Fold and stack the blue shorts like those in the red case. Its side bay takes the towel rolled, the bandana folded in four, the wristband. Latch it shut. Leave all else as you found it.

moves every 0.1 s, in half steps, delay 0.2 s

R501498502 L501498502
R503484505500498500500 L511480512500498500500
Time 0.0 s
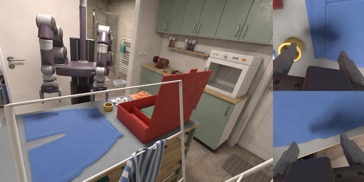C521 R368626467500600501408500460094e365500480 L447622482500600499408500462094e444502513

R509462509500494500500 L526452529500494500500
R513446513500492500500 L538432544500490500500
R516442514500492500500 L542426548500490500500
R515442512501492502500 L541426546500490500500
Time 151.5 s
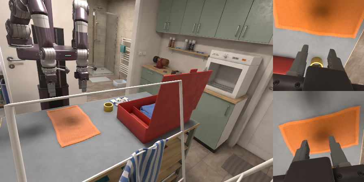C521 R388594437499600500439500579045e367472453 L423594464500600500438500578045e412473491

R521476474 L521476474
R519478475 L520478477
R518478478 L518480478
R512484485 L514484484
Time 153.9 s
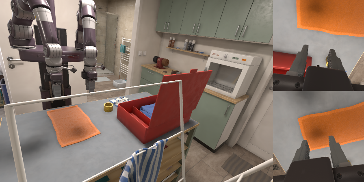C521 R405587420499600500439500579045e374470444 L440587447500600500438499578045e423472484

R500508500e501512497 L500508500e503512496
R501520497e501524497 L502520499e502524499
R502532499e500534500 L502532499e500536500
R499542503e502544499 L498542501e502544499
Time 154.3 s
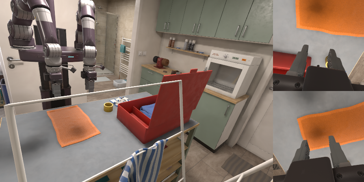C521 R404588421500600499439500579045e374471444 L439588448500600500438500578045e423472484

R497552504e504552496 L497550504e502552495
R496548502e504550496 L497548504e503550496
R498542501e501546497 L498544501e503546496
R499540503e500544500 L500540500e501544497
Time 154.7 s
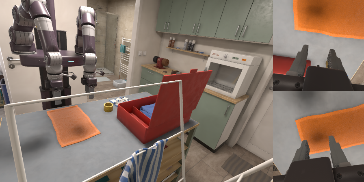C521 R404598420499600500439500579045e375480443 L439598448500600500438500578045e423481483

R499540503e500544500 L498540501e500544500
R498542501e502546499 L499542503e500546500
R498540501e501544497 L499540503e502544499
R499538503e502542499 L498538501e502542499
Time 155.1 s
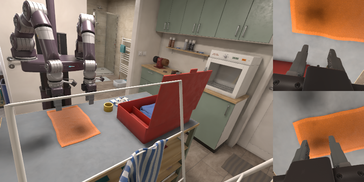C521 R404607420499600499439500579045e375489443 L439607447500600500438500578045e423491483

R499536503e500540500 L498536501e500540500
R498540501e500544500 L499540503e502542499
R498540501e499544498 L499540503e502544499
R498538501e500542500 L498538501e500544500
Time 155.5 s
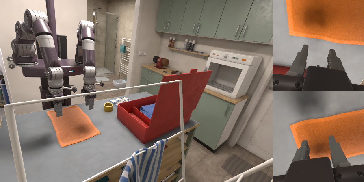C521 R404616420500600499439500579045e375498443 L439616447500600500438500578045e423500483

R499530503e496536502 L498530501e499536503
R499518503e496524502 L498518501e499524503
hold
R498498501
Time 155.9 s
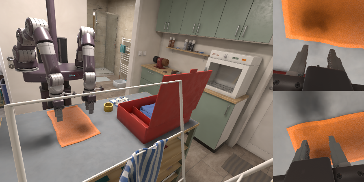C521 R404624420499600500439500579045e374507443 L439624447500600500438500578045e423508483

hold
L499500503
hold
R497500499500494500500 L501498502
R496500493500482500500 L504498500
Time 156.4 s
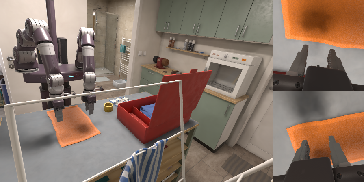C521 R404624420499600499439500579045e374507444 L439624447500600500438500578045e423509484

R496500488500472500500 L507500496
R497498486500468500500 L509500496
R497498486500468500497 L512498496
R495500487500466500500 L512498496
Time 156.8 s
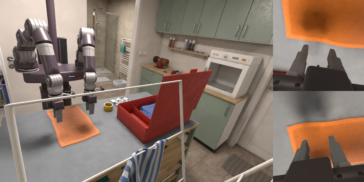C521 R403624419499600500430500571045e374508443 L440624447500600500438500578045e423510484

R495502487500466500500 L511500495
R496500488500468500500 L511500495
R498500487500468500500 L511498495
R498500487500466500500 L511498495
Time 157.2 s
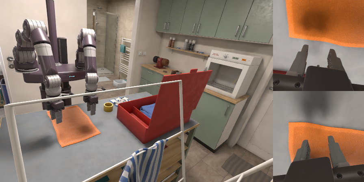C521 R403624415500600500414500552042e373509441 L443624446500600500438500578045e425511483

R499500489500466500500 L511500495500500500497
R499500489500468500500 L513500494500500500497
R499500489500468500500 L513498494
R500502491500468500500 L513498494
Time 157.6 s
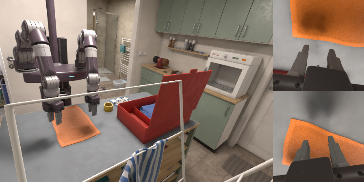C521 R403625413500600500404500529042e373510439 L446624444500600500438500578042e426512483

R502502490499468498497 L510500493
R502500490497468499497 L510500493
R502500490498466501500 L510500493
R503500492500466500500 L510500493
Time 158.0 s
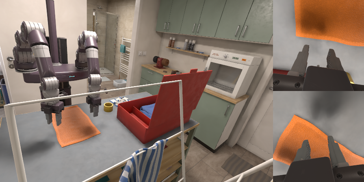C521 R403625410500600500400500505039e372511438 L448624442500600501438499578042e428514482

R504500494500466500500 L511500490
R504500494500466500500 L509500491
R504500494500466500500 L509500491
R505500493500466500500 L509500491
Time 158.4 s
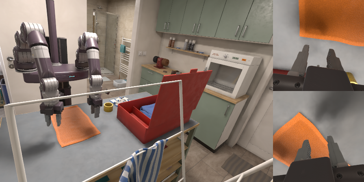C521 R404625408500600500402500480039e373512437 L451624440500600501438499578042e429515481

R505502493500466500500 L506500490
R506502495500466500500 L506500490
R506502495500466500500 L506500490
R506500495499464498500 L506500490
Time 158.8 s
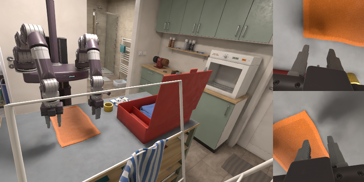C521 R405626406500600500410500455039e373514436 L453625438500600501438499578042e430517480

R507500496497464499500 L504502491
R507502496498466501500 L504502489
R509502496500466500500 L503504487
R509504496500466500500 L503508487
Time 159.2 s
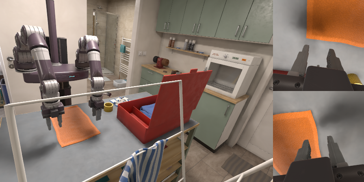C521 R407627405500600500425500433039e374515435 L454625435500600501438499578042e430520479

R507502496500466500500 L503508487
R507502496500466500500 L501510488
R508502498500466500500 L500510487
R508504498500466500500 L499512489
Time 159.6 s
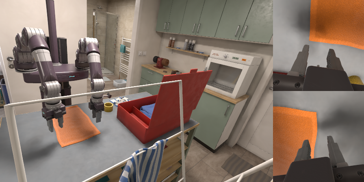C521 R409628403500600500445500417039e375518435 L455627432500600501438499578042e431523478

R508504498500464500500 L499512489
R508504498499466498500 L497512490
R508504498499468498500 L498510492
R508504498498470501500 L499510494
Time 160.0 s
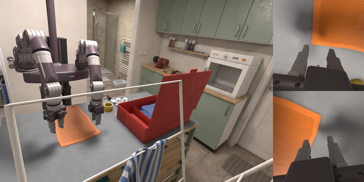C521 R411629402500600500468500405039e376520434 L455630429500600501438499578042e431527476

R511504499498470501500 L497508495
R511506499500472500500 L496510496
R510508502500472500500 L497510495
R512508501500472500500 L497510495
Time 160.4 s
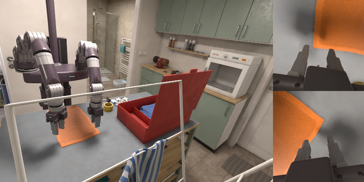C521 R413630402500600500491500400039e377522434 L455632428500600501438499578042e431530475

R512510501500472500500 L496510496
R513510500499472498500 L496508496
R513512503499472498500 L496508496
R513512504500472500500 L494510496
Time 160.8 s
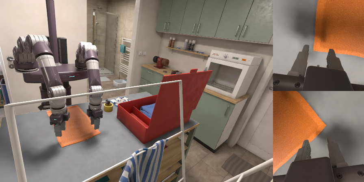C521 R416632401499600500512500401039e379525434 L454635426500600501438499578042e431533474

R515512504500470500500 L494508496
R514512502500472500500 L496506496
R514512502499472498500 L496508496
R513514504499472498500 L495508498
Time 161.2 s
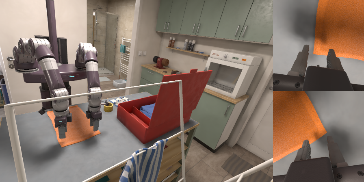C521 R419635402499600500533500406039e381529434 L454637425500600501438499578042e430535473

R516514505500472500500 L495508498
R516516505500472500500 L495506498
R513512504499476498500 L496504500
L496502502
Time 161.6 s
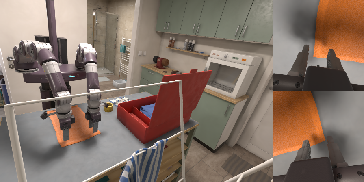C521 R422639402500600500553501415039e382534434 L453639424500600501438499578042e430537472

R499500503500496500500
hold
R498498501
hold
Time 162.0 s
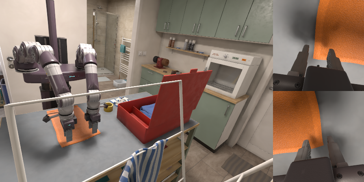C521 R424640402500600500562500421039e383536435 L452640424500600500438500578042e429538472

hold
L501498502
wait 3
R498510501 L499510503
R498522501 L499520503
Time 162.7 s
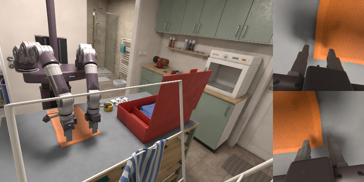C521 R424640402500600500562500421039e383537435 L452640424500600500438500578042e430538472

R498528501 L499526503
R499526503 L498524501
R499526503 L498524501
R497526504 L497524504
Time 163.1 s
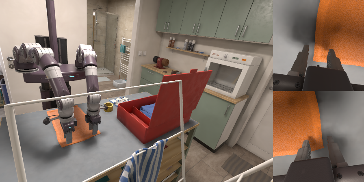C521 R424645402500600501562501421039e384540434 L453644424500600501438499578042e430541471

R498522501 L499522503
R498516501 L499518503
R498508501 L498508501
R498504501497500499495 L499504503497500499492
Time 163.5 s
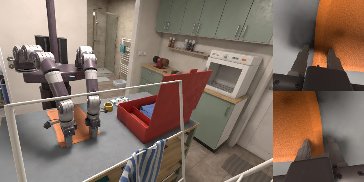C521 R424650402500600501562501421039e384545434 L452650424500600501438499578042e430546471

R497504504 L497504504
R496504504500500500491 L497504504500500500494
R494504505 L496504504
R494504505500500500493 L496504504500500500493
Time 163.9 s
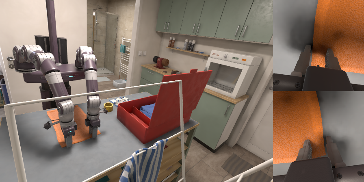C521 R424651403500600500562500421034e384546434 L452650424500600500438500578034e430547471

R493504508 L495504507
R495504507500500500495 L495504507499500498494
R493504508 L493504508
R493504508500500500494 L495506507500500500495
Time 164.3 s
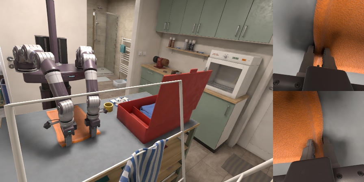C521 R424651403500600500562500421022e384545434 L452650425499600500438499578022e430546471

R492504511 L492504511
R493504508500500500495 L493504508500500500494
R493504508500500500495 L493504508500500500495
R495504507 L495504507
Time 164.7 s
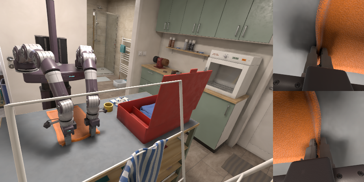C521 R423651404500600500562500421011e384544435 L451650426500600500438500578011e430545471

hold
hold
R496504504501500502490 L495504507500500500490
hold
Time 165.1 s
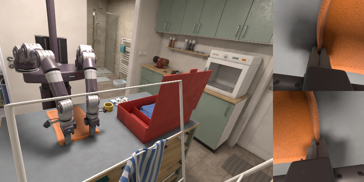C521 R422651405500600500562499422005e384543435 L450650426500600500438500578005e429544471

R496504504
R496504504500502500500
hold
hold
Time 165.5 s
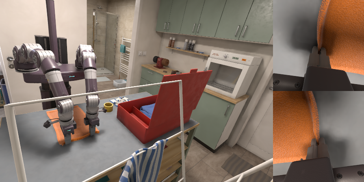C521 R422651405500600500562500422005e384543435 L450650426500600499438501578004e429543471

hold
hold
R496496504499500498500 L496498506500500500500
R495490507496500497500 L496492506496500497500
R495484507494500496500 L496486506496500496500
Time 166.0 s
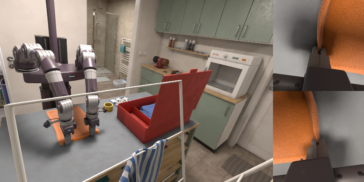C521 R422651405500600499562499421005e384543435 L450650426500600499438501578004e429543471

R497480504493500495500 L496482504495500494500
R497480504492500493500 L496482504492500493500
R497482504492500493500 L497482504492502493500
R496482504490500494500 L497480504492500493500
